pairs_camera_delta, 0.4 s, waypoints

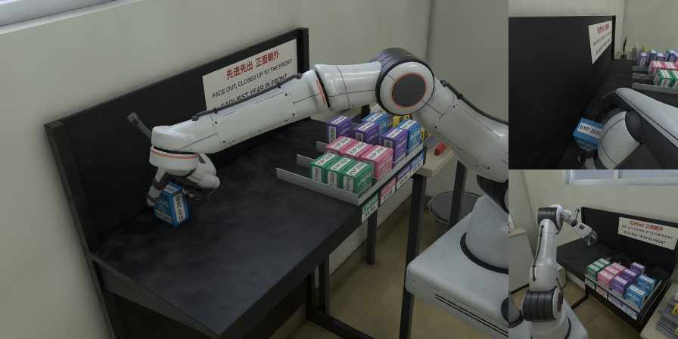R -201 53 1144, -49 59 64, 59 -32 74, 72, tips 21 20 177, 34 113 178, 9 113 178, -14 57 93, -30 55 85. Base. Camera 651, -8 -87 -48

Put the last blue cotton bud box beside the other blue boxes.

position x=-1 y=+0 z=-1 rotation rx=+0.1 ry=-0.2 rz=-0.2 grip=-30 thumb thumb_x=+0 thumb_y=+16 thumb_z=+0 index index_x=+0 index_y=-17 index_z=+0 middle middle_x=+0 middle_y=-17 middle_z=+0 ring ring_x=+0 ring_y=+0 ring_z=+0 little little_x=+0 little_y=+0 little_z=-1 | base forward=+0 left=+0 turn_left=+0.0
